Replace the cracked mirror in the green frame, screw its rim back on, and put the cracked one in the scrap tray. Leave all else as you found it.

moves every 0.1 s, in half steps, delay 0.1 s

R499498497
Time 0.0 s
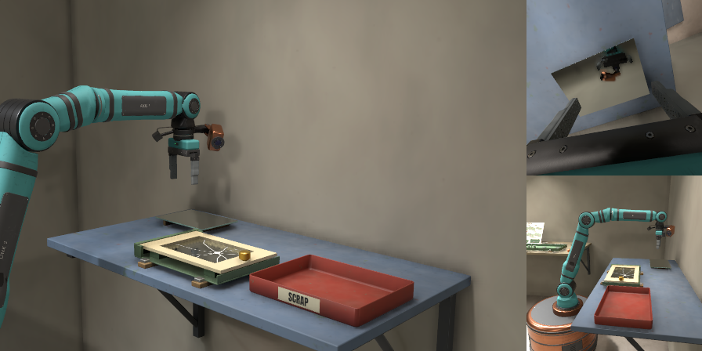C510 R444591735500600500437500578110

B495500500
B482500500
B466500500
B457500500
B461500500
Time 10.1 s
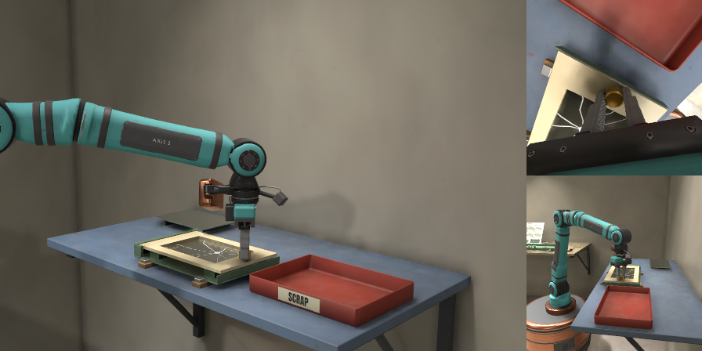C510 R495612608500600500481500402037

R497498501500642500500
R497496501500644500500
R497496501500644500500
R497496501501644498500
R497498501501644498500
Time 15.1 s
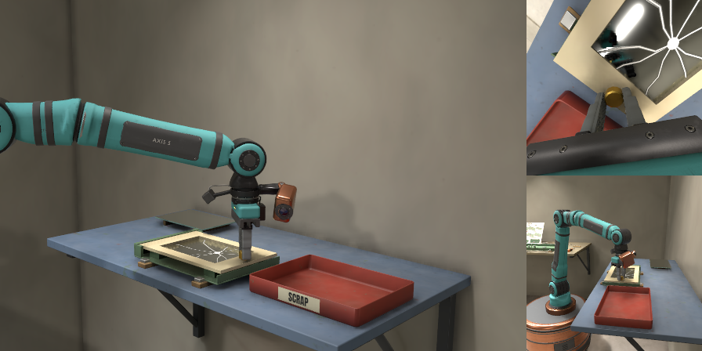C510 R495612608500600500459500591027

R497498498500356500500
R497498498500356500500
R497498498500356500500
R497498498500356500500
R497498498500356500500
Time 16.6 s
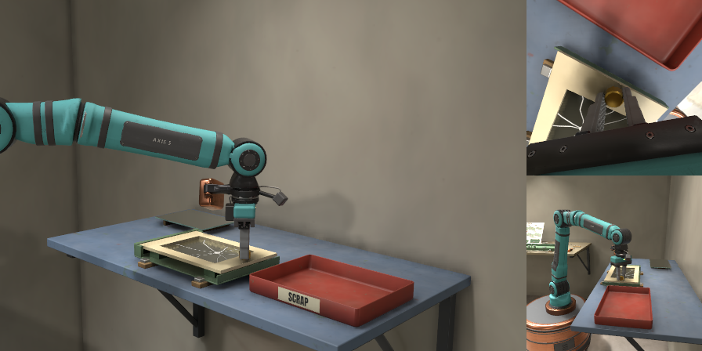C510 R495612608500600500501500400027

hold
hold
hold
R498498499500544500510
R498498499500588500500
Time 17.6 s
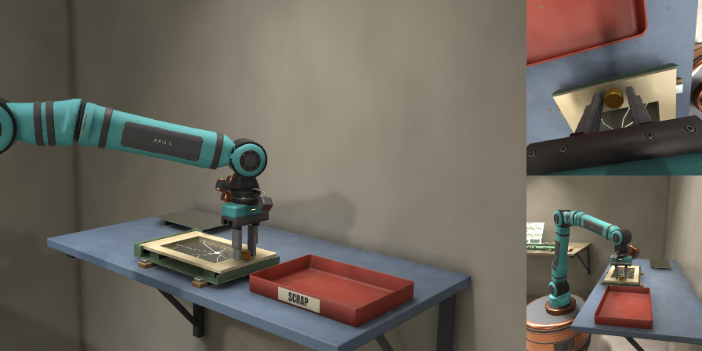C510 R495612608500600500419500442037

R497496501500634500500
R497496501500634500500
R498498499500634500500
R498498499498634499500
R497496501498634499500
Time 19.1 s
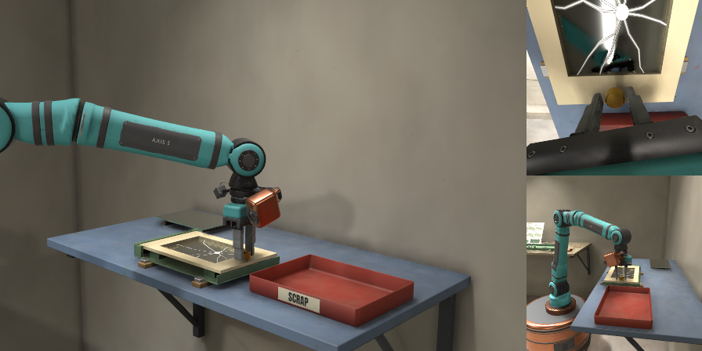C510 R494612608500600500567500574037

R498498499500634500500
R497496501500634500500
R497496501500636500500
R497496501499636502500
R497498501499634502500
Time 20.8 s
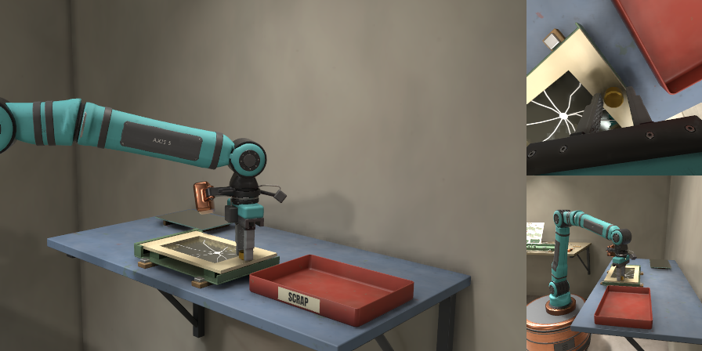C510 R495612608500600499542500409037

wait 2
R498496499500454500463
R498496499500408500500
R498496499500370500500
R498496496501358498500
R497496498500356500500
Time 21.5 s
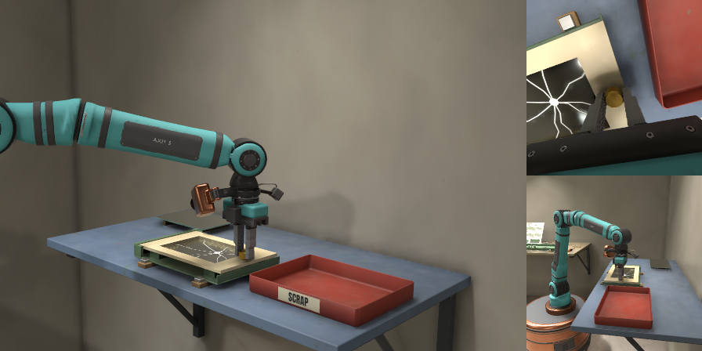C510 R495612608500600500581500441027

R497496498500356500500
R497496498500356500500
R497496498500356500500
R497496498500356500500
R497496498500356500500
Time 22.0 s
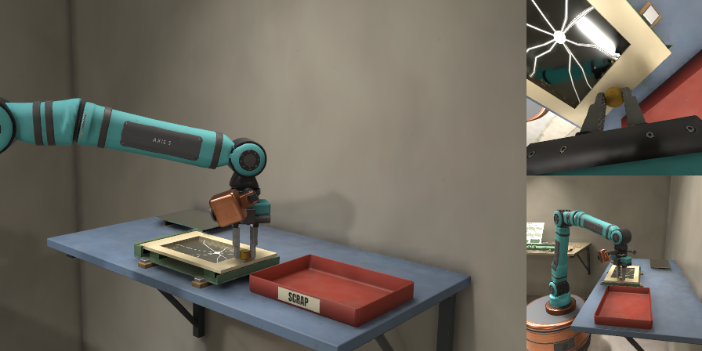C510 R495612608500600500587500549027

R497496498500356500500
R497496498500356500500
R497496498500354500500
R497496498500354500500
R496496495500356500500
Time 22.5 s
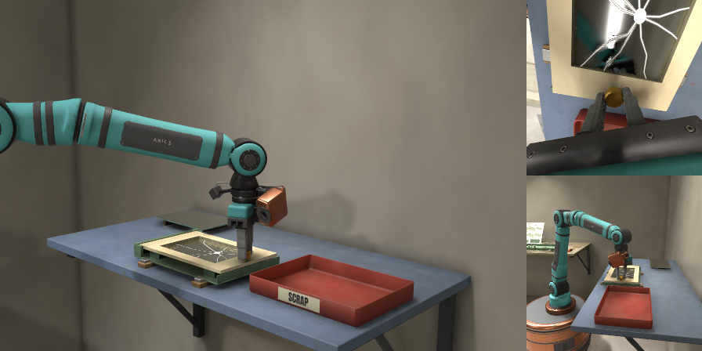C510 R495612608500600500500500600027

R496496495500356500500
R496496495500356500500
R496496495500356500500
R496496495500356500500
R496496495500356500500
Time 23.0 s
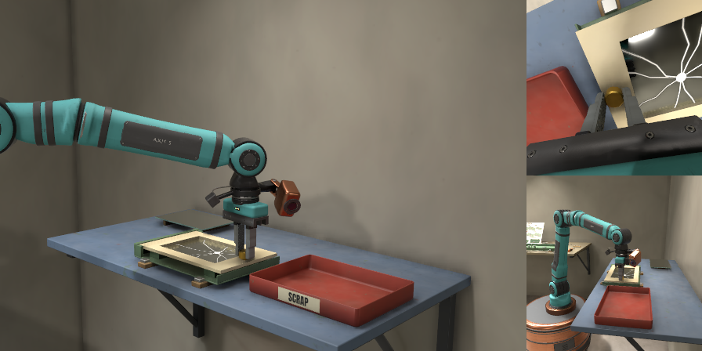C510 R495612609500600500419500559027

R496496495500356500500
R496496495500356500500
R496496495500356500500
R498496496500356500500
R498496496500356500500
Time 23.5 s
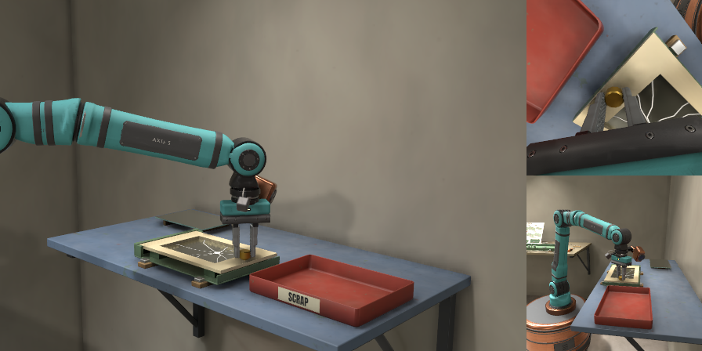C510 R495612609500600500408500460027

R498496496500354500500
R499496495500354500500
R499496495500362500500
R498496496500402500500
hold
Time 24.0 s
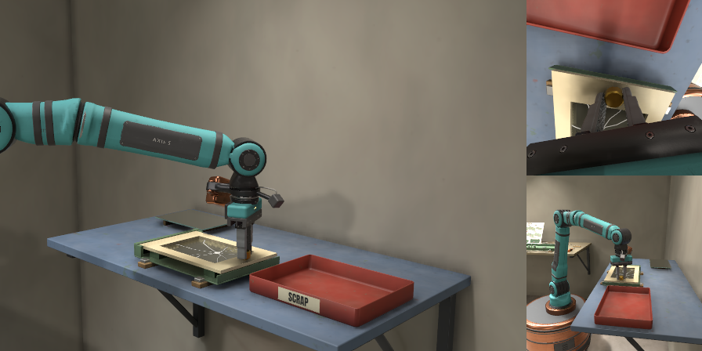C510 R495612608500600500493500400027

R498496496
hold
hold
R497498501
hold
hold
hold
R497498501500500500500
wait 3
R497498501500508500510
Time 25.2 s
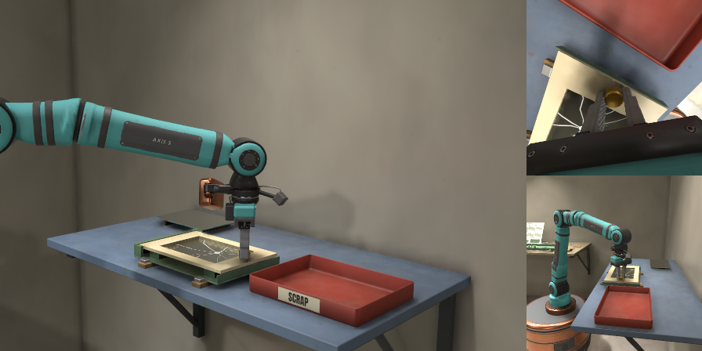C510 R495612608500600500501500400027

R498496499500546500500
R498496496500590500500
R498494496500626500500
R498496496500640500500
R498496499500644500500
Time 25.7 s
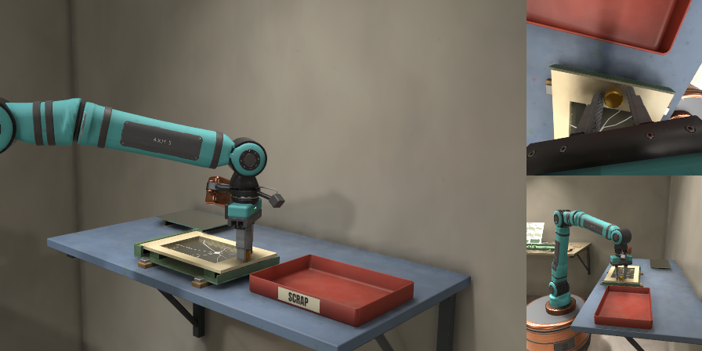C510 R495611608499600500452500412037

R497498501498644499500
R497498501498644499500
R497496501498642499500
R497496501501644498500
R497496501501644498500
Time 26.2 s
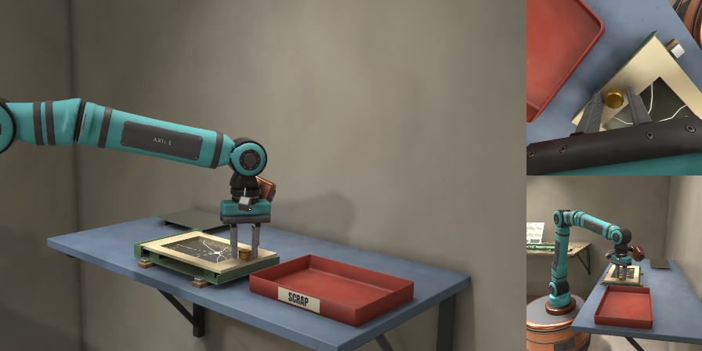C510 R495611608499600500400499508037

R497498501501644498500
R498498499498642499500
R498498499498642499500
R497496501498644499500
R497496501500644500500
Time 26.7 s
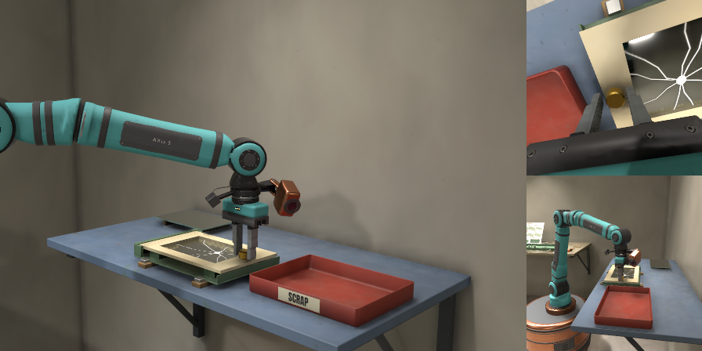C510 R495612608500600500447500585037

R497496501500644500500
R497498501500644500500
R497498501500644500500
R497496501500644500500
R497496501500644500500
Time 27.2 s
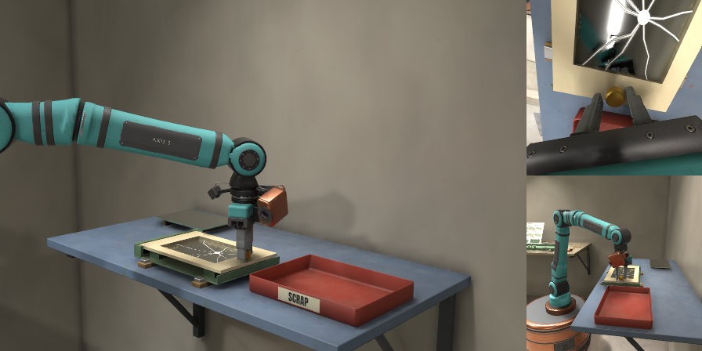C510 R495612608500600501548499588037

R498496499499644502500
R497498501499642502500
R498498499499642502500
R497498501500644500500
R497496501500644500500
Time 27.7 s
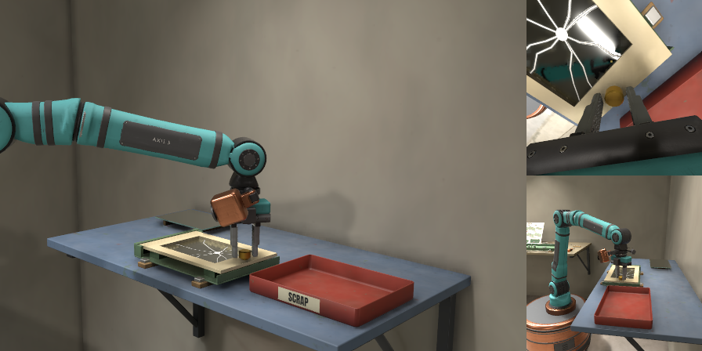C510 R495612608500600500600500503037

R497496501500644500500
R497498501500644500500
R497498501500636500500
R497498501500596500500
R498496499502552501500
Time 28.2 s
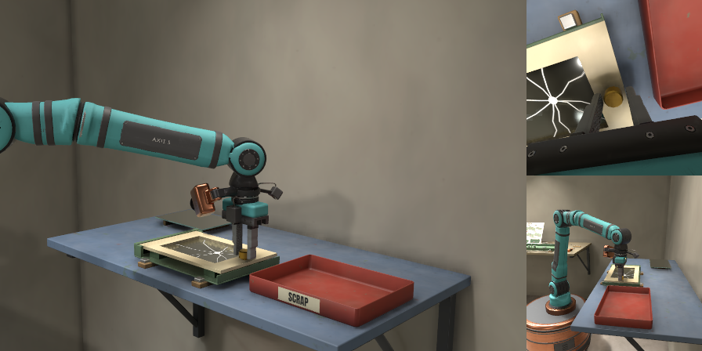C510 R495612608500600499554499416037

hold
hold
hold
hold
R496498500500452500463
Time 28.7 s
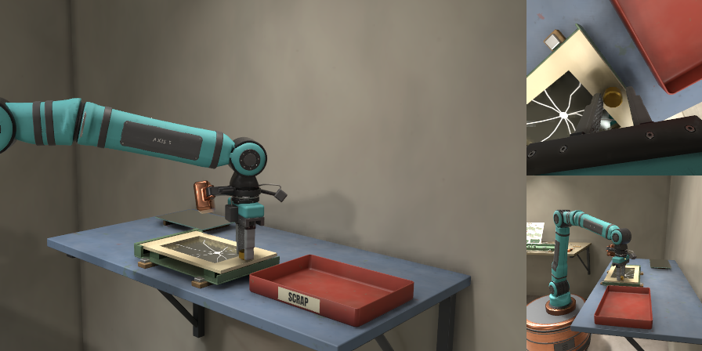C510 R495611608500600500542500409037

R496498500500406500500
R497498498498370499500
R497498498498358499500
R497498498498356499500
R497498498500354500500
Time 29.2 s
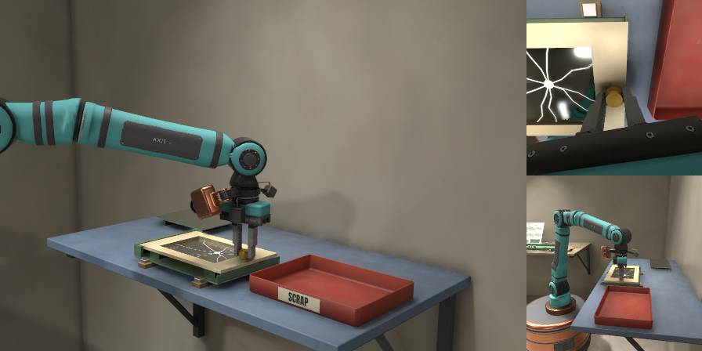C510 R495611608500600500595500469027

R497498498500356500500
R497498498501356498500
R497498498501356498500
R497498498501354498500
R497498498499354497500
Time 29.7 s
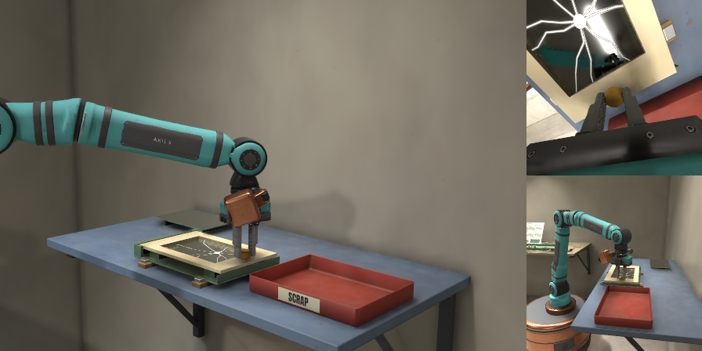C510 R495611608499600500575500567027

R497498498499354497500
R497498498501356498500
R496498500501356498500
R496498500501356498500
R496498500500354500500
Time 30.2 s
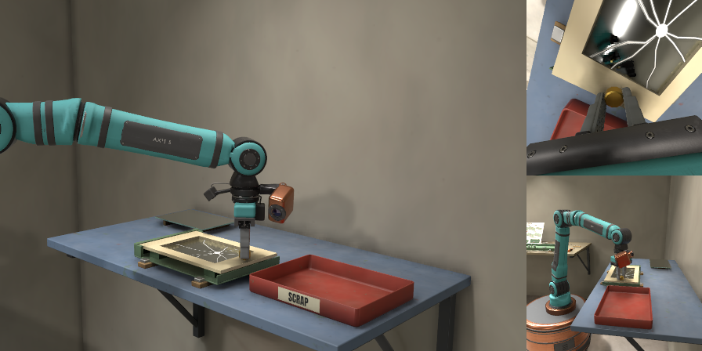C510 R495611608500600500480500598027

R497498498500354500500
R495498497500354500500
R495498497500356500500
R495498497500356500500
R495498497500356500500
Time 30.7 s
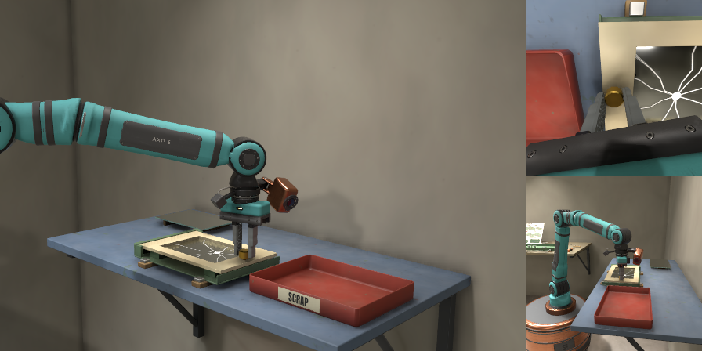C510 R495611608500600500405500531027

R495498497500354500500
R497498498500354500500
R497498498500354500500
R497498498500356500500
R497498498500356500500
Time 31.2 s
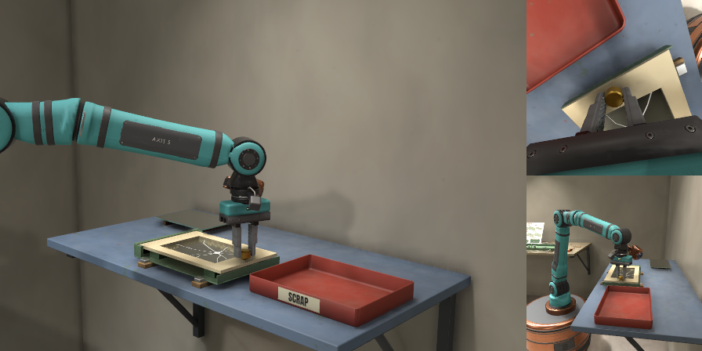C510 R495611608500600500425500433027

R497498498500356500500
R496498500500362500500
R496498500500400500500
hold
hold
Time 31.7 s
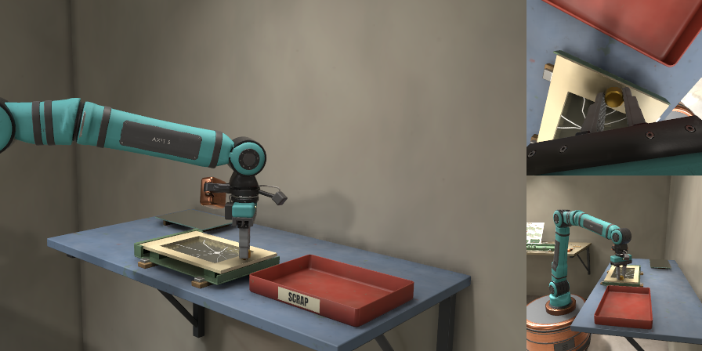C510 R495611608500600500499500400027

hold
hold
R497496501
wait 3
R496498500500546500510
R497498498500592500500
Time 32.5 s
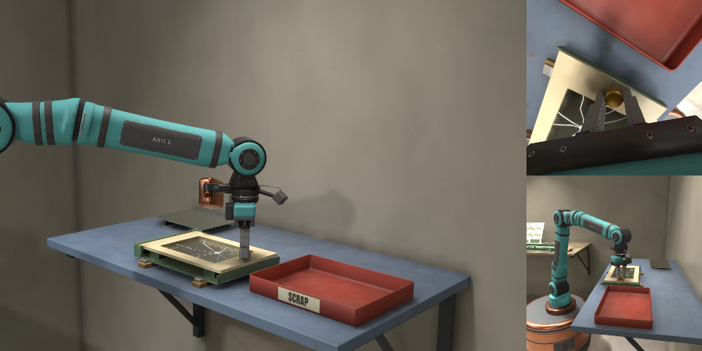C510 R495611608500600500497500400035

R497500498500630500500
R498498499500640500500
R497498501500644500500
R497496501500644500500
R497498501500644500500
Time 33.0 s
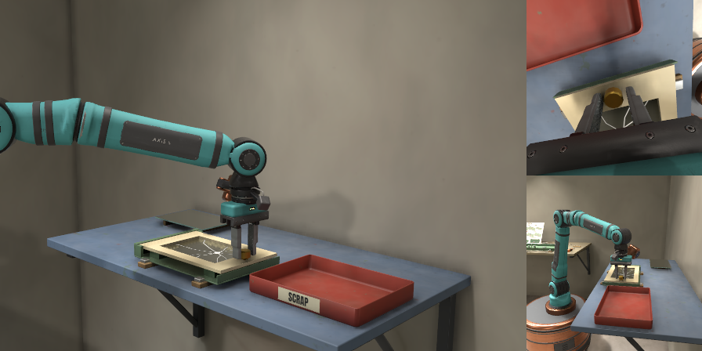C510 R494611608499600500415500448037

R497498501500644500500
R497498501501644498500
R497496501499644497500
R498496499498642499500
R497496501500642500500
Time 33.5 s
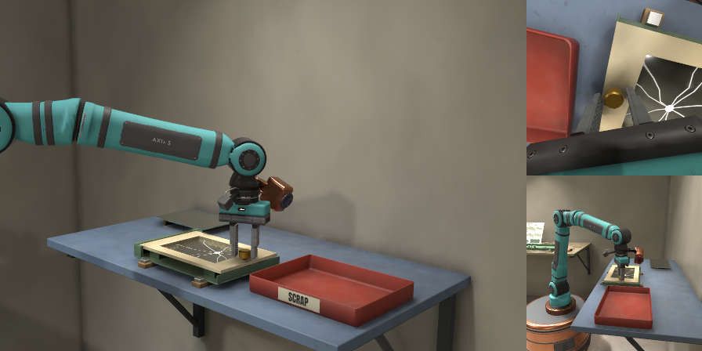C510 R494611608500600500412500547037

R497498501500644500500
R496496500498644499500
R496496500498644499500
R498498499498644499500
R497498501500644500500
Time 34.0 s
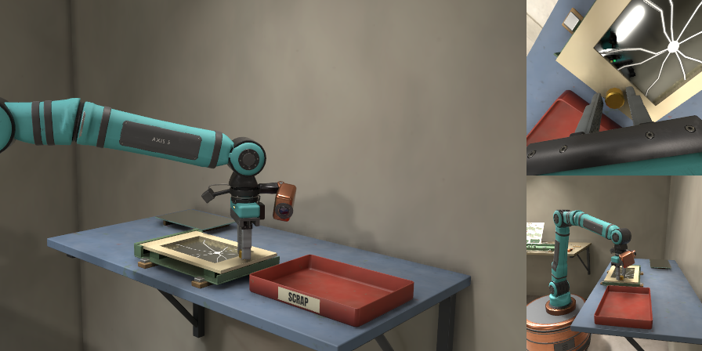C510 R494611608500600500497500600037

R497498501500644500500
R497496501500642500500
R497496501500642500500
R498496499500644500500
R498498499499644502500
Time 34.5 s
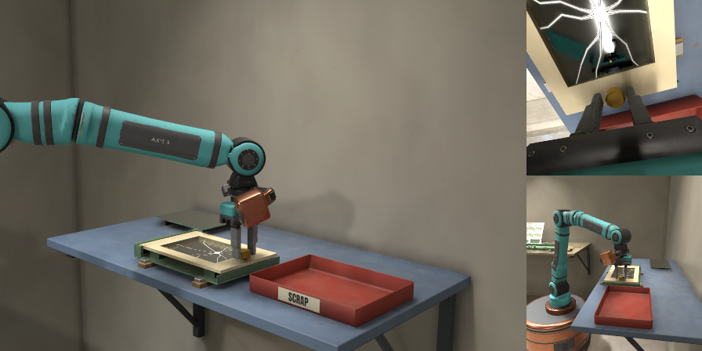C510 R494611608500600500585499553037

R498498499499644502500
R497498501499644502500
R497496501500644500500
R497496501500644500500
R497496501500644500500
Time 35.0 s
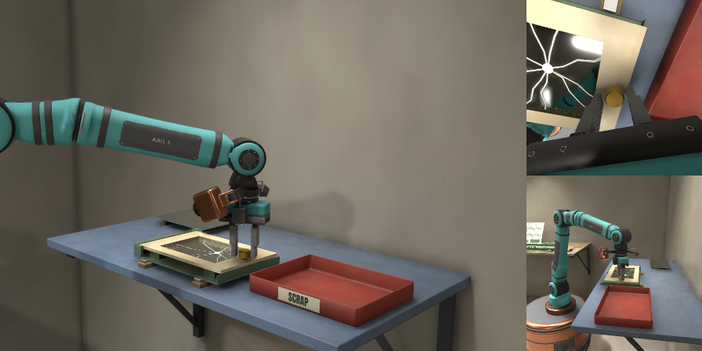C510 R494611608500600500588500453037

R497498501500636500500
R497498501500596500500
R497498501500552500500
hold
hold
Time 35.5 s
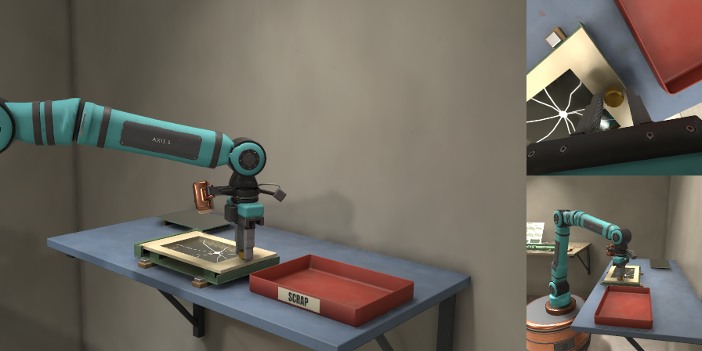C510 R494612608500600499543500409037

hold
hold
R498496499500452500463
R498496499500406500500
R497496501500370500500
R497496501500360500500
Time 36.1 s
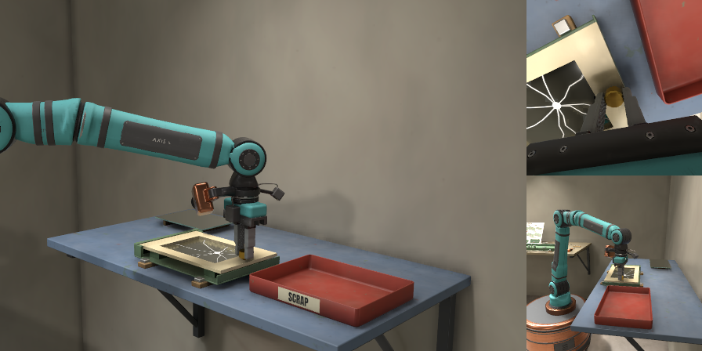C510 R494612608500600500575500434027

R497496501500356500500
R497494501500356500500
R497494501500356500500
R496494500500356500500
R495494501500356500500
